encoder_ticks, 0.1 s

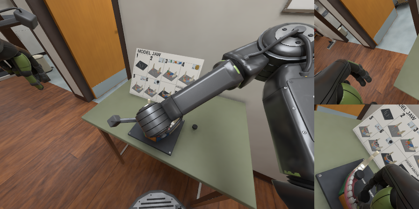R joints 116 12 -108 127 -113 83 -61, 373 12 965, 5 -1 -100, 100 0 5, 10, tips 15 29 124, 16 64 125, 6 45 63, -10 43 56, -22 41 51. L joints 131 69 -96 112 79 -102 65, 433 371 1156, 1 1 -100, -86 -50 -2, 40, tips 15 -19 125, 24 -74 126, 6 -74 125, -10 -40 66, -22 -39 59. Torso joints 382. Base. Head -3 44. Camera 104 -1 1354, 72 -3 -70, -5 -100 0
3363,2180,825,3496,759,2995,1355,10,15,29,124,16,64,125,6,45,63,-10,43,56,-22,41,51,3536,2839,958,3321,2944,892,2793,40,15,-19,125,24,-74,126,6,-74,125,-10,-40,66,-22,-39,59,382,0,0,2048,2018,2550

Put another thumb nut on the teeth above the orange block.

3364,2178,826,3500,760,2998,1360,0,16,44,120,18,50,121,6,45,63,-11,42,56,-21,41,51,3536,2839,958,3321,2944,892,2793,40,15,-19,125,24,-75,126,6,-75,126,-10,-41,66,-22,-40,59,382,0,0,2048,2019,2550
